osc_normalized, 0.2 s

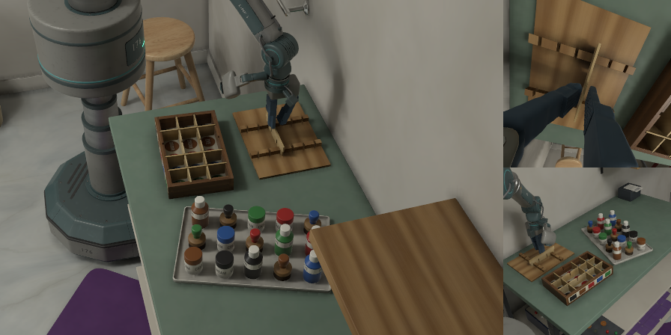R 666 -227 72, 0 0 -100, -85 -53 1, 11. Base. Camera 953 -1712 1432, -16 68 -72, 96 26 4

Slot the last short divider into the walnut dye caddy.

[0.007, -0.005, -0.028, 0.008, -0.010, 0.002, 0.76, 0.000, 0.000, 0.000]
